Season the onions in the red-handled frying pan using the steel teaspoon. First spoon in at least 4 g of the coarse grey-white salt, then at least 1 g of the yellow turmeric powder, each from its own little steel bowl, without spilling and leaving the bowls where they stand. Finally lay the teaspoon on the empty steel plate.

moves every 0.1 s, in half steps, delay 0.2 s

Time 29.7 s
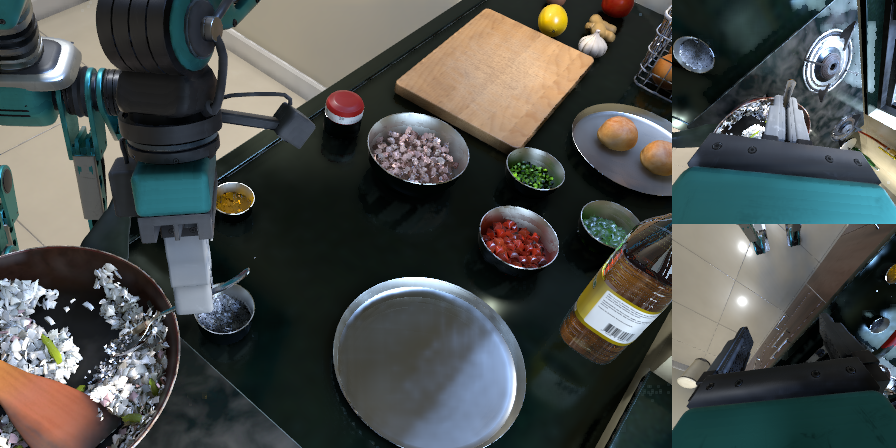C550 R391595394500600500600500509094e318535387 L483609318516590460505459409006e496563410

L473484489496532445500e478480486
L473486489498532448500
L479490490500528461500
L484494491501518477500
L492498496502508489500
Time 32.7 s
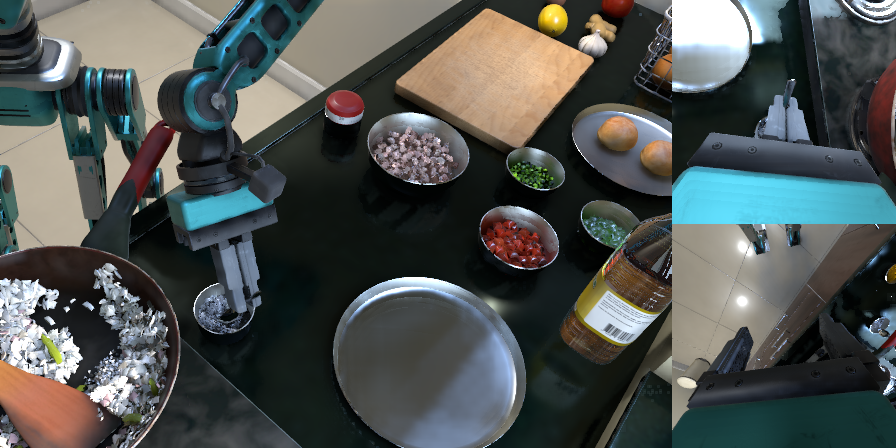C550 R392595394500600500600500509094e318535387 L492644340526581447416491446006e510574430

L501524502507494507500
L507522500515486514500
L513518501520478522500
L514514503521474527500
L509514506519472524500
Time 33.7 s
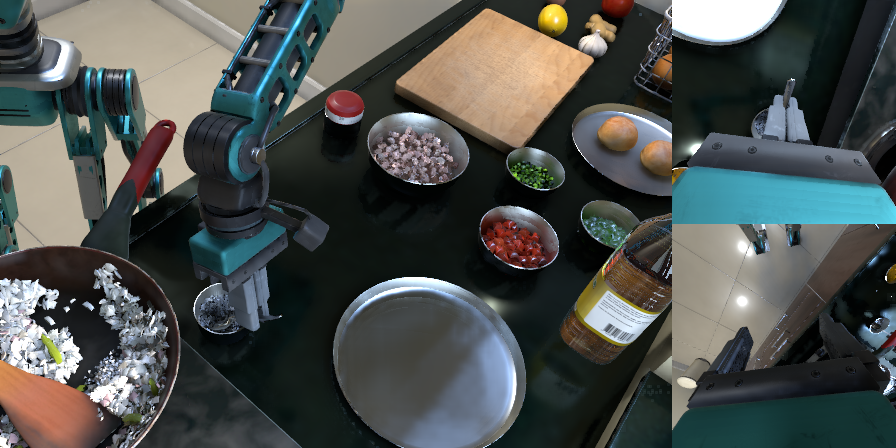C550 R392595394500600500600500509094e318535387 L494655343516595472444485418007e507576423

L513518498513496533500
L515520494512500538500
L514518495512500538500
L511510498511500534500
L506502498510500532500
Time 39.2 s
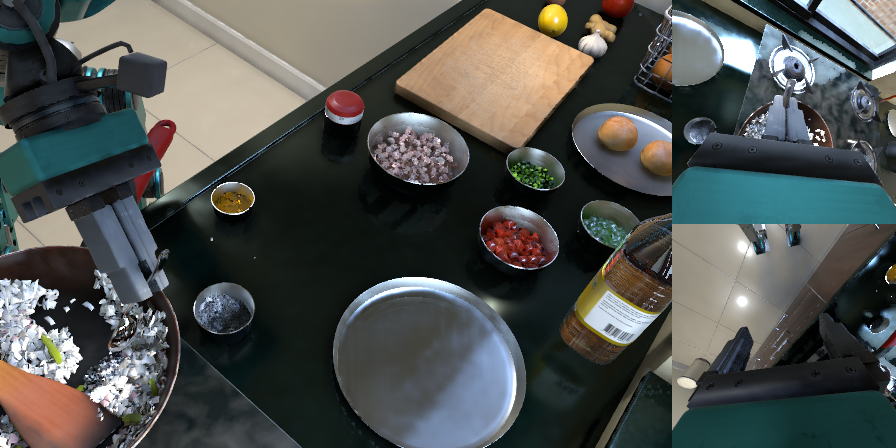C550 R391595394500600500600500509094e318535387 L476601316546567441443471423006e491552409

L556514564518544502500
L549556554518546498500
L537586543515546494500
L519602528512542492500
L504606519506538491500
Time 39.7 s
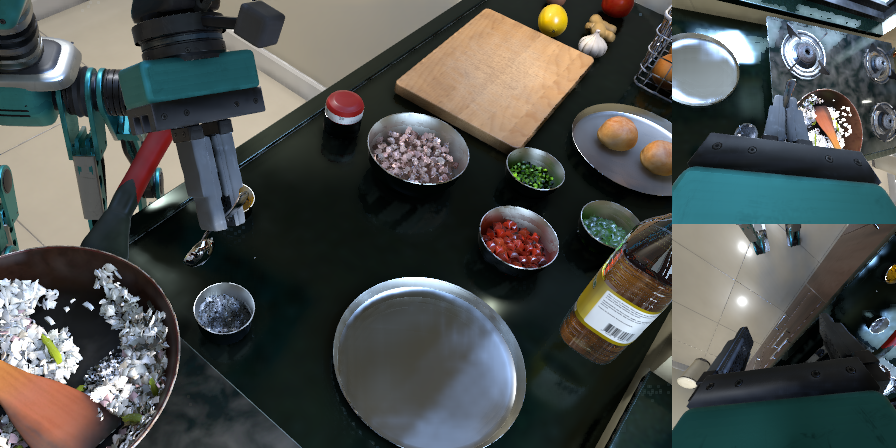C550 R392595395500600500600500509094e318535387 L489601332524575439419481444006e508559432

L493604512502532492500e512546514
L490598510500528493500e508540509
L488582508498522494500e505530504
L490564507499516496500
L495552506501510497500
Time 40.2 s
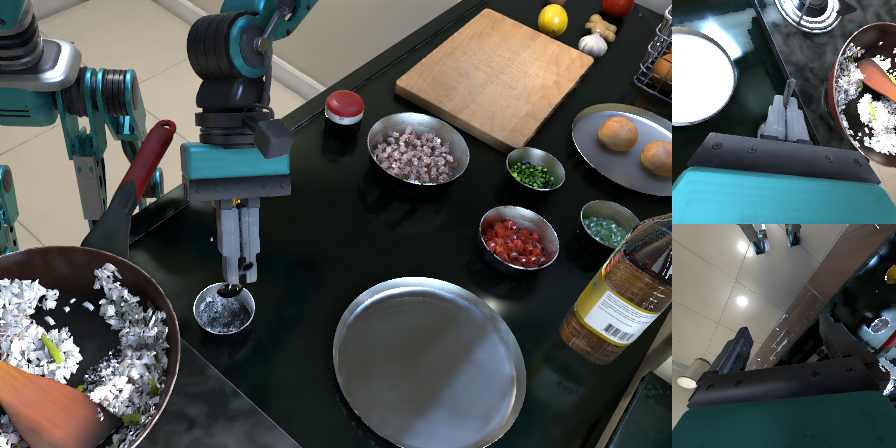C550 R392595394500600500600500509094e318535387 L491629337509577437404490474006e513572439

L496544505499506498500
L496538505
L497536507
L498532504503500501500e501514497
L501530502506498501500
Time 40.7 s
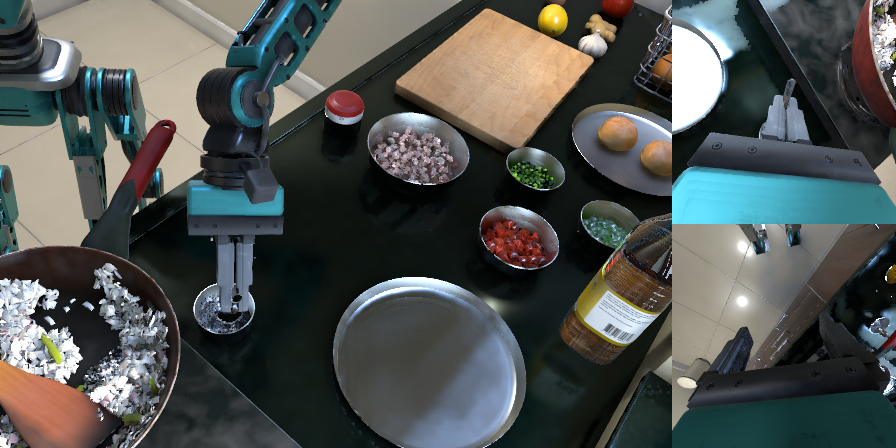C550 R392595394500600500600500509094e318535387 L489644339505577436402493484006e513576438

L506524498517492508500
L510518493529484514500
L513516494535480515500
L511518498534478518500
L506514505526474516500
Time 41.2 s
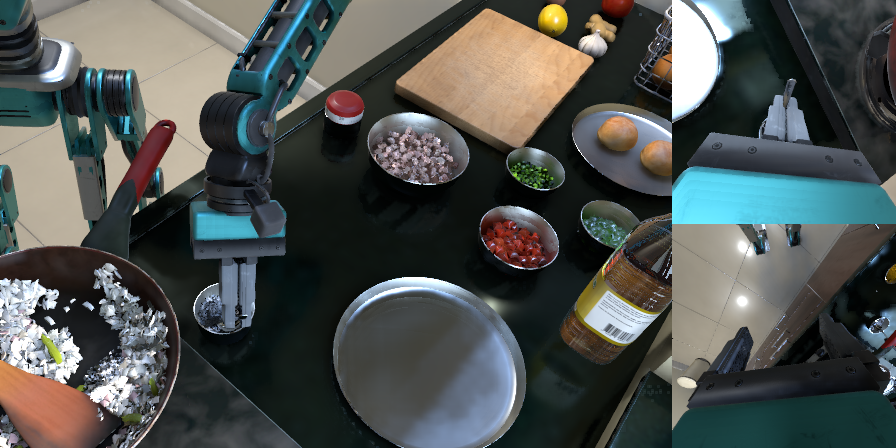C550 R392595395500600500600500509094e318535387 L490651339504584447403490476006e511577432

L503510515517470510500
L500508522512464507500
L500508524510464508500
L502508518511472509500
L506510508515482514500
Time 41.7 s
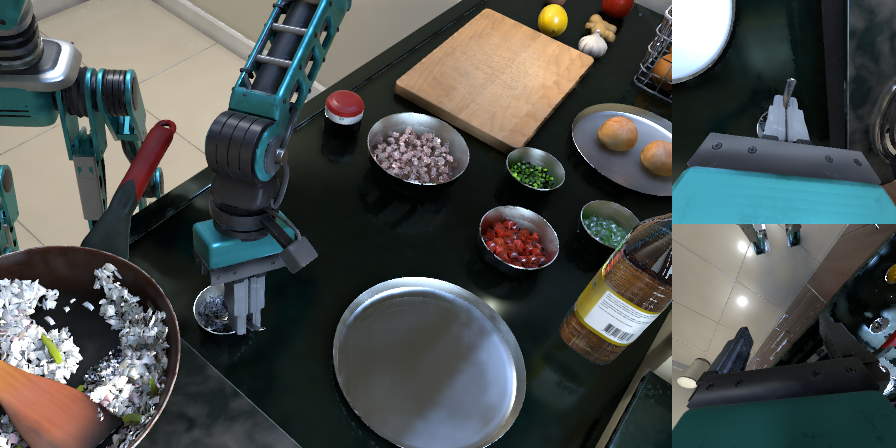C550 R392595395500600500600500509094e318535387 L491655341504594467416485449006e508577425

L508516497519492521500
L512520492524498527500
L510518490526500531500
L509514492525502529500
L505504494520502522500
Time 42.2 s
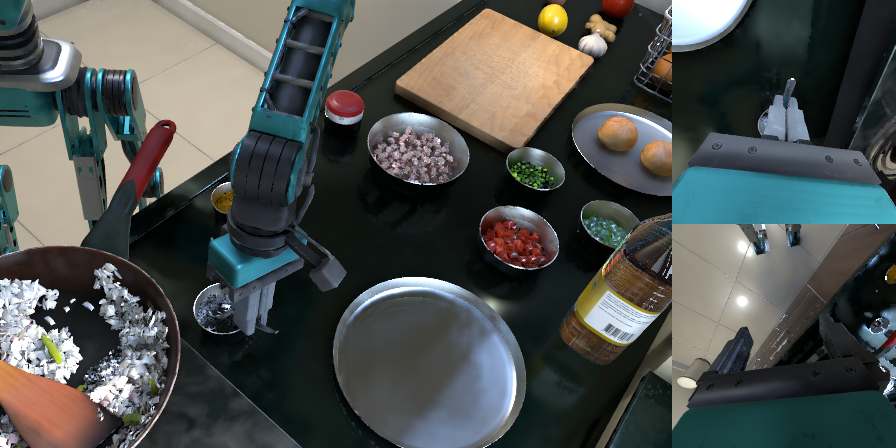C550 R392595395500600500600500509094e318535387 L493659343491598483427482434006e506579421

L502492496514500517500
L503486498513498515500
L507486500513496515500
L511490502514488517500
L518496505515478519500
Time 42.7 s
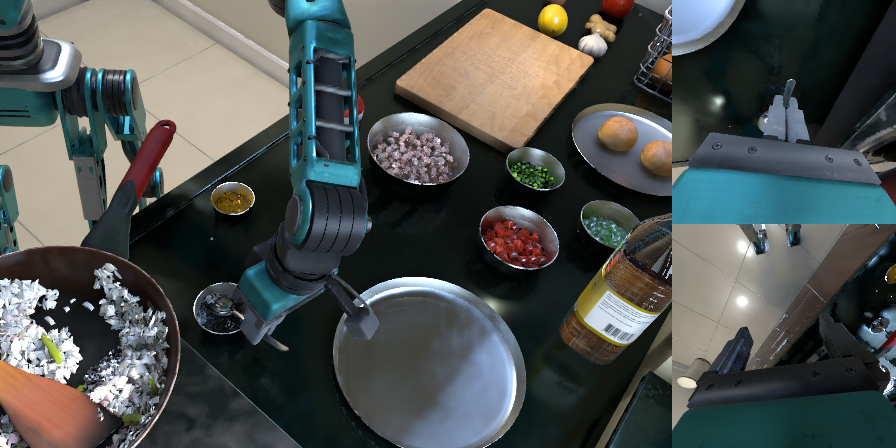C550 R392595395500600500600500509094e318535387 L495659341470595501431479430006e499585410

L523502509515470521500
L524504510514468520500
L520504511510472518500
L512502511506480513500e475526481
L506500508505488507500e485514489
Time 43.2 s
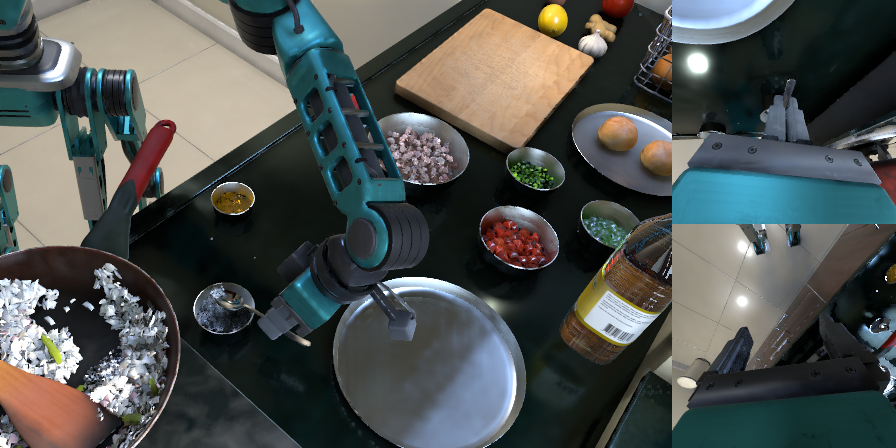C550 R392595394500600500600500509094e318535387 L500658343452587505452478415006e492592403

Le497502495
L500500500500500500500
hold
hold
hold
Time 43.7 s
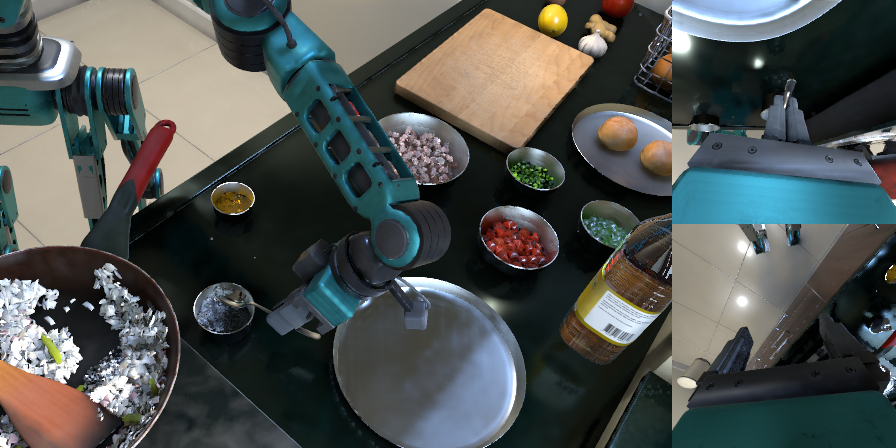C550 R392595394500600500600500509094e318534387 L501658345446584502462478410006e488596401

hold
L504486499502496499500e513488505
L506468498504490499500e534468525
L504440502506482498500
L500418507511474498500
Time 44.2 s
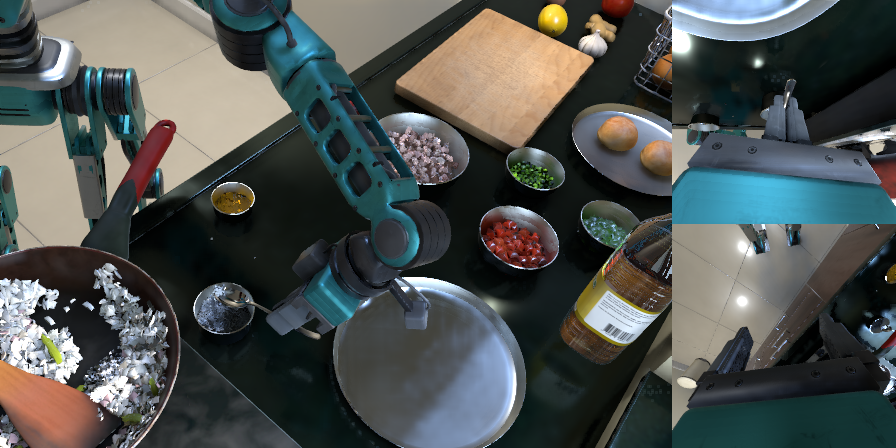C550 R392595394500600500600500509094e318534387 L501657344446584502463479410006e489595401

L497400507512470499500
L494398502513468501500
L490400492511468502500e515452526
L486404483508466502500e509454516
L479416469507466503500e497464502
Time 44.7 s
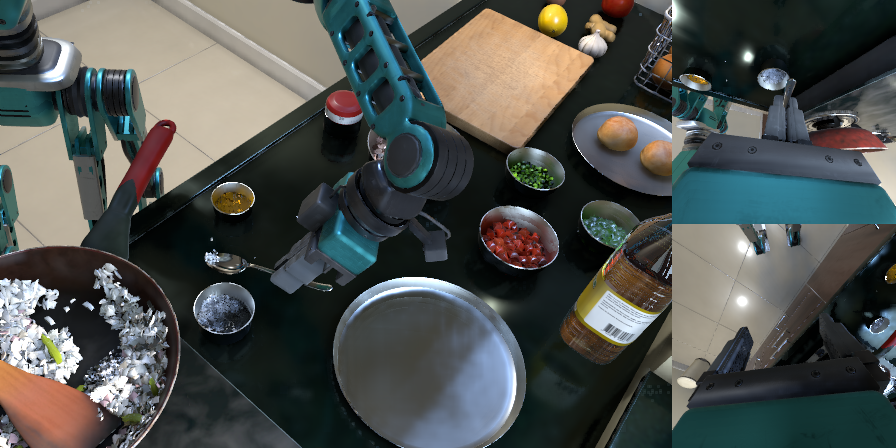C550 R391595395500600500600500509094e318535387 L501634345447585497486488402006e502579414

L471432454505466504500e487472487
L464456437505466504500e473478468
L460478431506468501500
L461496432505472497500
L467504440500478490500
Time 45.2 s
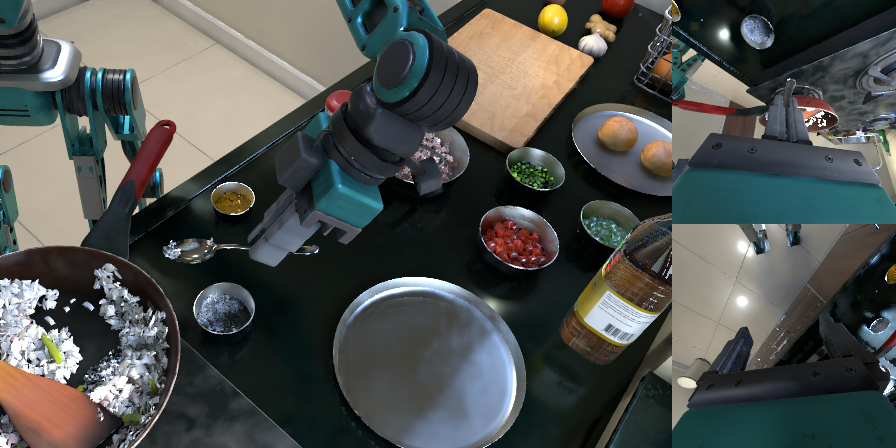C550 R392595395500600500600500509094e318535387 L495614335448584485519494402006e500569413

L475500456492486474500
L484494470486492459500
L489488483484500448500
L492486491482508442500e503450522
L490484492483514439500
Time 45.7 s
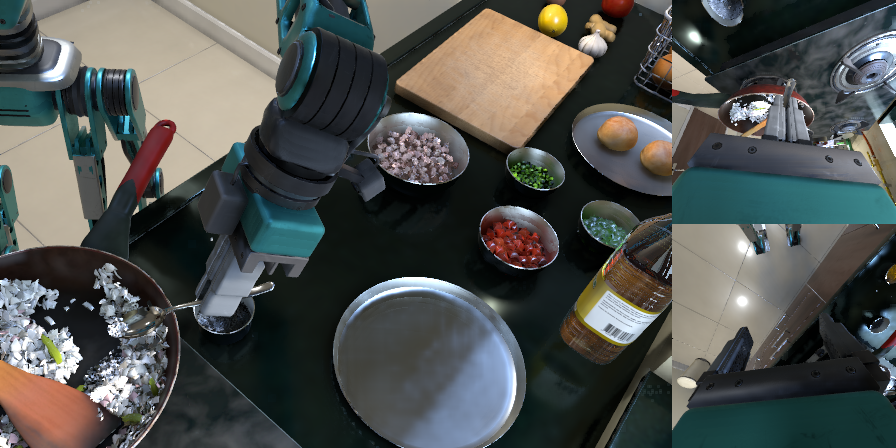C550 R392595394500600500600500509094e318535387 L487613320468591474534485407006e495565408

L488484493484520441500
L484484491487524441500e490478500
L482484491488526440500e485484493
L478482489489528442500e484492487
L477482487493530444500
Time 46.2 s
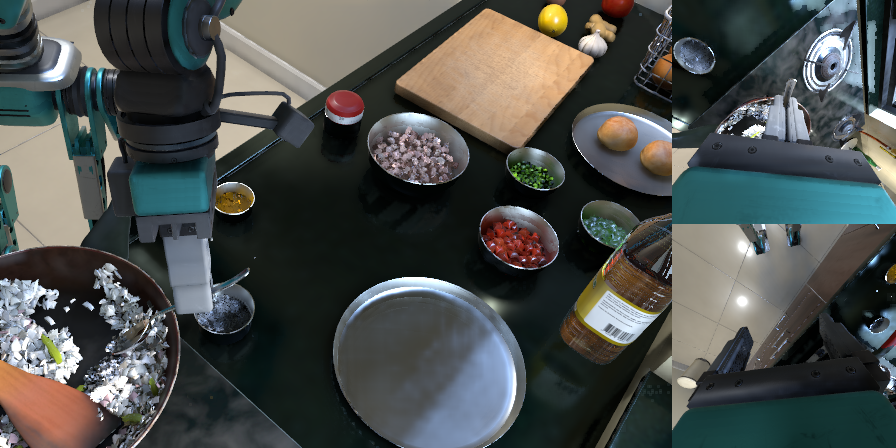C550 R392595395500600500600500509094e318535387 L483608318516590460504459409006e494554411

L474484486497532446500e479492483
L474486486498532451500e484498484
L479492490500526461500e488500489
L485494493500518476500
L493496497502508489500
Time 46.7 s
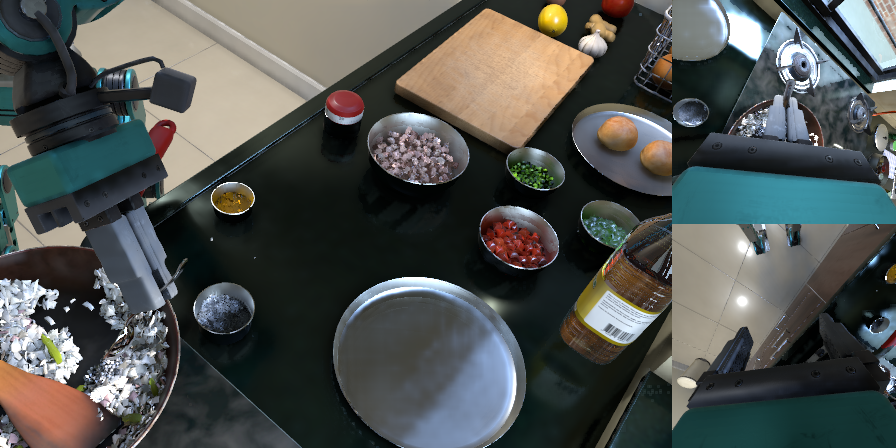C550 R391595394500600500600500509094e318535387 L476604315545571446456464417006e489552407

L499498498501502497500
hold
L501502502
hold
L501498502
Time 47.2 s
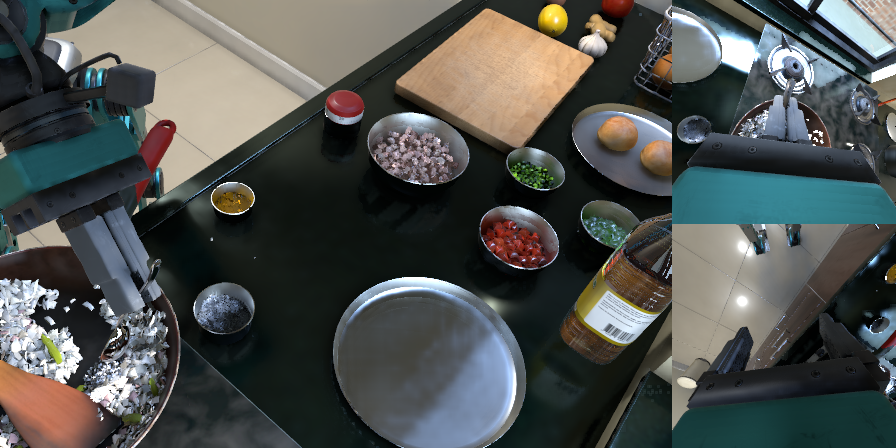C550 R392595394500600500600500509094e318535387 L474603313548566442446470421006e487552406

L507490510503504501500
L515478521504508499500
L524460539507514500500
L536454556511520502500
L546476568514526503500
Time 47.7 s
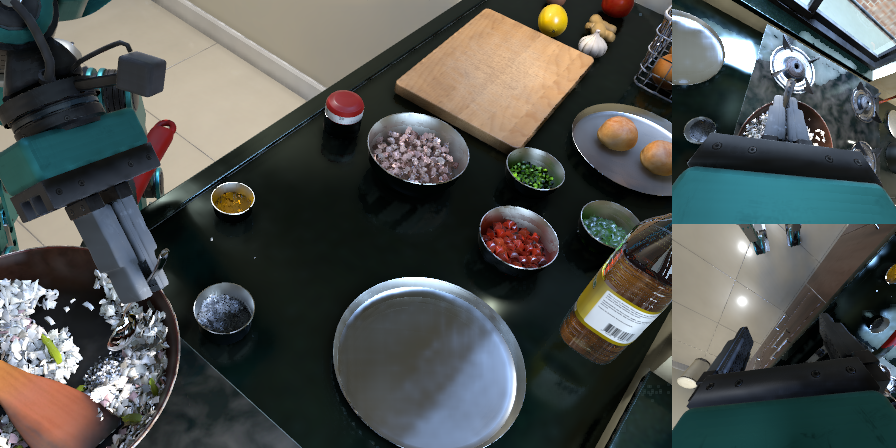C550 R392595394500600500600500509094e318535387 L476601316547567442443472423006e490551409

L552510573517530503500
L551550567517534503500e564560580
L543578556517534500500
L533594541516532499500
L519602528512530497500e521556531
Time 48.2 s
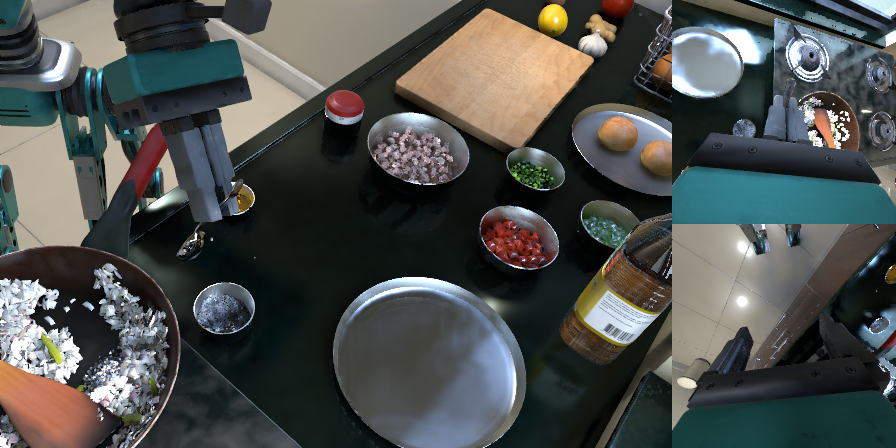C550 R392595395500600500600500509094e318535387 L488600334529575441426479437006e507558431

L510602518508526494500
L505600511505524494500
L500590507504520495500
L499574506502516496500e503524501
L498558504502510496500e501522494
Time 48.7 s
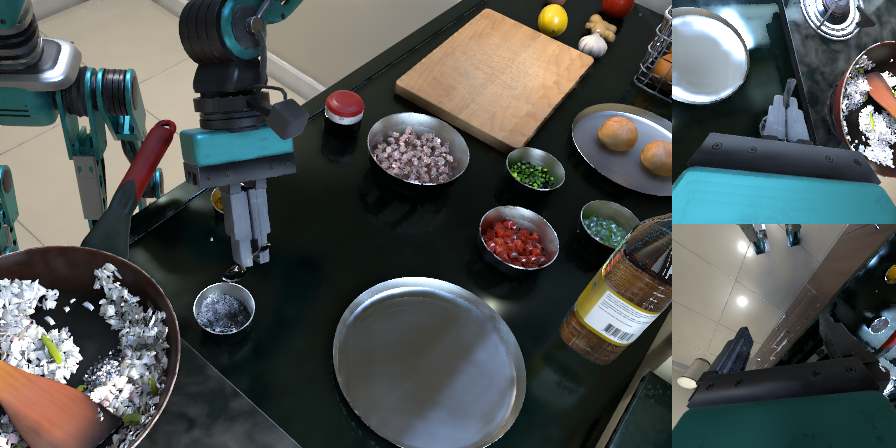C550 R392595395500600500600500509094e318535387 L493627341516581443410488458006e513571439

L498546504501506497500e501512497
L498540504
L498534504500502500500
L496534505
L498534504501498502500
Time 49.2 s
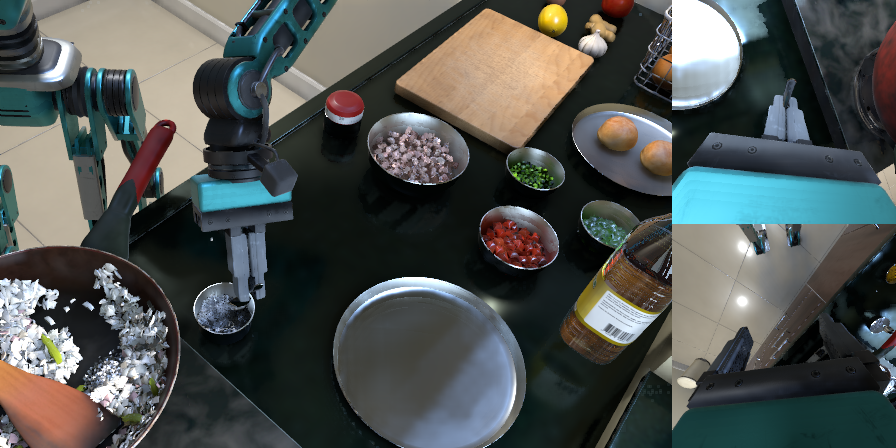C550 R391595395500600500600500509094e318535387 L493643343513581443406491466006e513576438

L502526503508490504500
L506516501514480510500
L511512502519472514500
L513514505521466517500
L511514509520462518500
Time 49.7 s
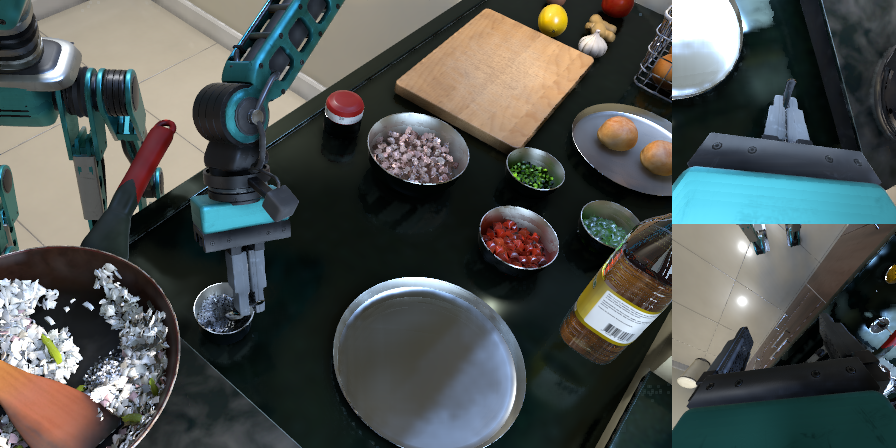C550 R392595394500600500600500509094e318535387 L493651343514584448410490459006e512577435

L508512512514460517500
L505508514509458513500
L504506517507456510500
L500504517505456507500
L495504518505456507500e495494489
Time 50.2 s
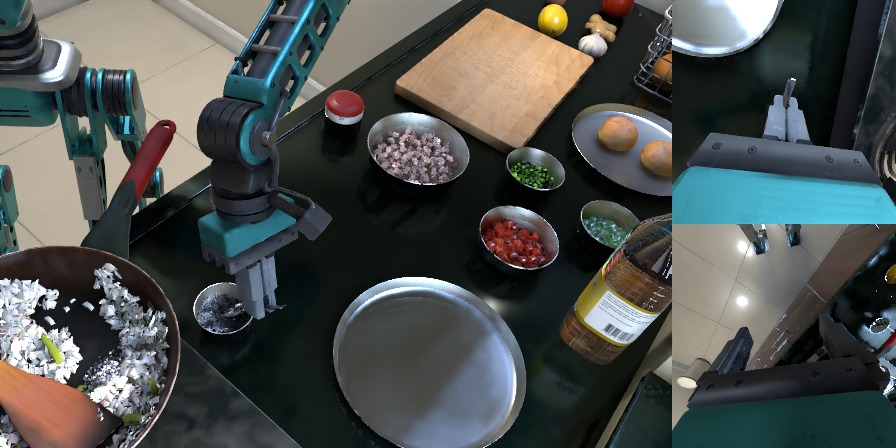C550 R392595394500600500600500509094e318535387 L496654346515593468433486427006e510576429

L494506519503460508500e496496491
L499506516502466511500
L506510508504480519500
L514516503506492530500
L514518500506498537500
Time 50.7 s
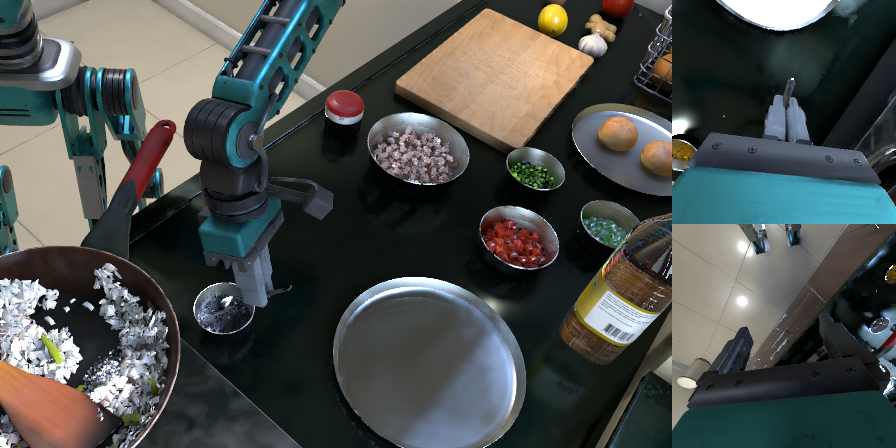C550 R391595394500600500600500509094e318535387 L495656351518596478467485407006e509576427

L513518498505500540500
L512512497505502540500
L511504498506500537500
L506500498505500535500
L503500498505500535500
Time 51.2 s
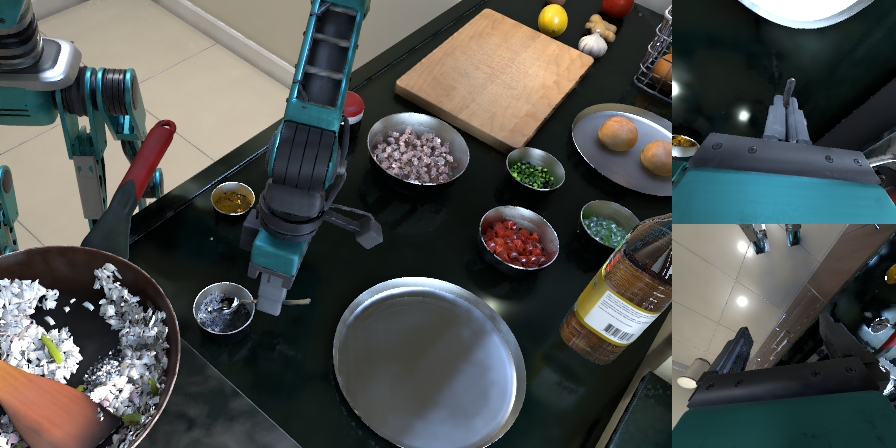C550 R392595395500600500600500509094e318535387 L499660351486598484476481405006e510580429

L502498496505500535500
L504494495505500535500
L505492494505500528500
L505492494504500519500
L502494496502500511500
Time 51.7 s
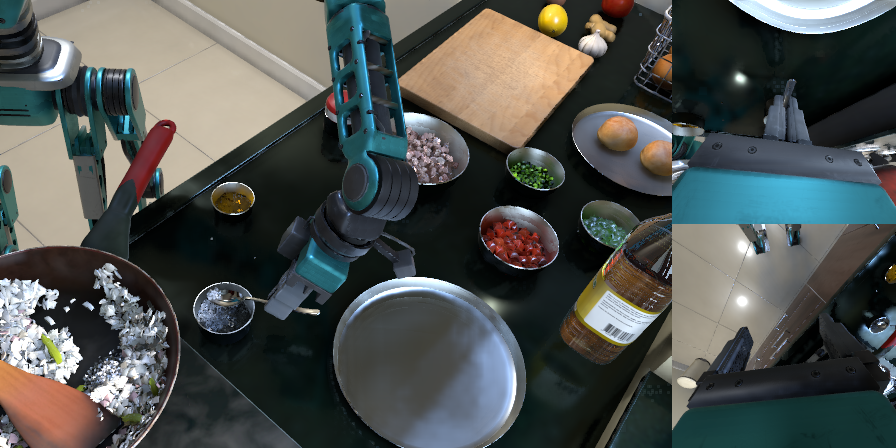C550 R392595394500600500600500509094e318535387 L500659350454588488483478404006e507587424

hold
hold
hold
hold
hold
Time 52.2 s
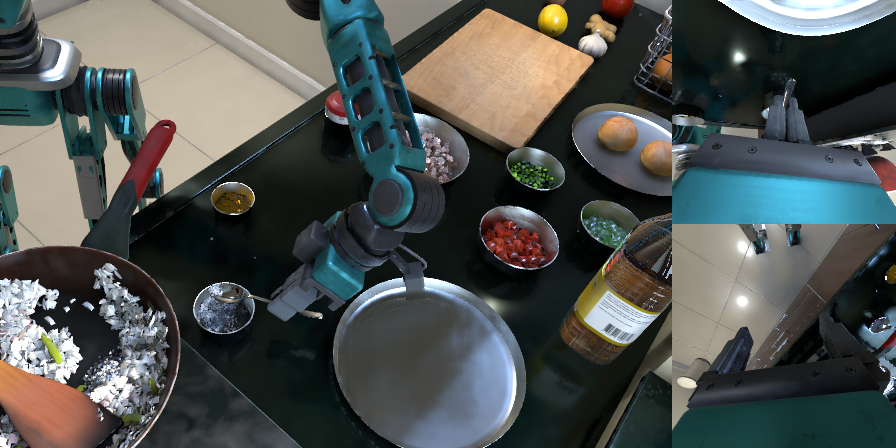C550 R392595394500600500600500509094e318535387 L501658349445583490485478403006e505589420

L502486499502498499500
L501466497504494499500e504474502
L499436498507490500500
L499412498511484498500
L499400496513482498500
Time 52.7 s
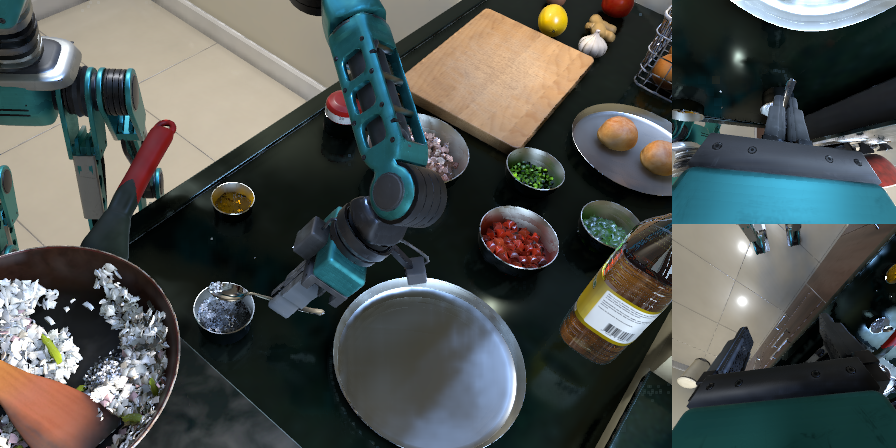C550 R392595394500600500600500509094e318535387 L501655349446583490487480403006e506587420

L497396492512480499500
L491400484511478502500
L486406476509476503500e492462491
L478416461508474504500e484464477
L475432449506474505500e476472468
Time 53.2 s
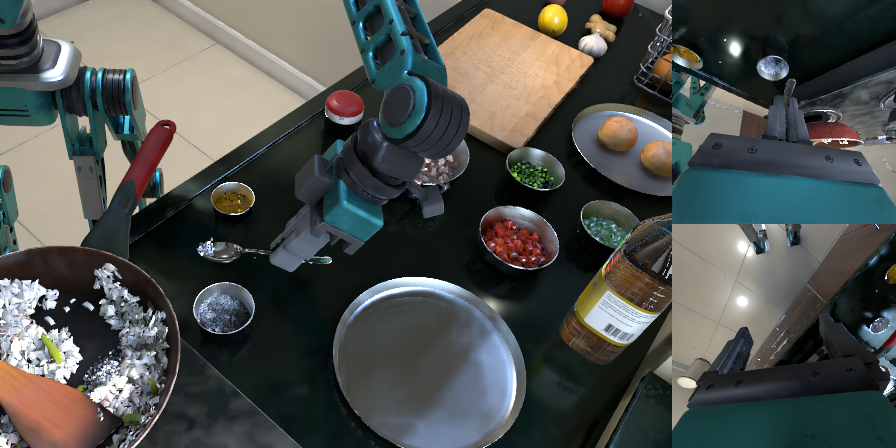C550 R392595395500600500600500509094e318535387 L500628347448585489505490401006e507576423

L466458433505474504500
L461482425504476502500
L462498427502480496500
L467504438499486488500
L476500454491492472500
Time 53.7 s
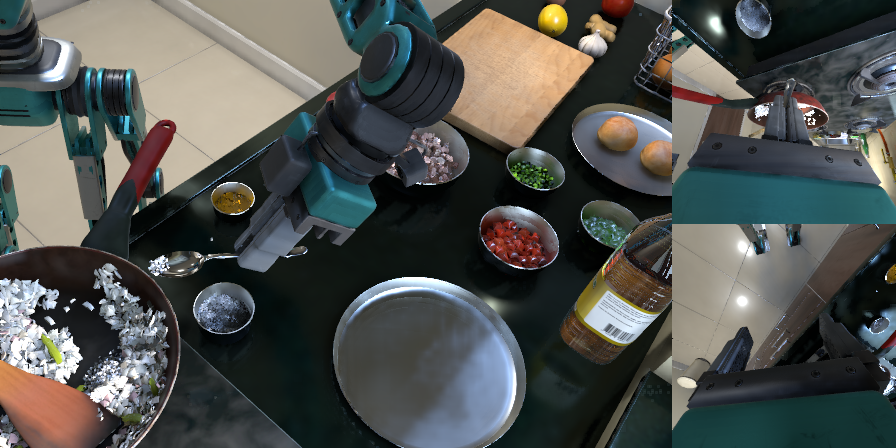C550 R392595395500600500600500509094e318535387 L492613331449584481529497404006e500570412

L486494469485496457500
L490488482483502446500e505454518
L490486490482510442500e501450519
L490484492483516439500e496454515
L488484493484518441500e490460507
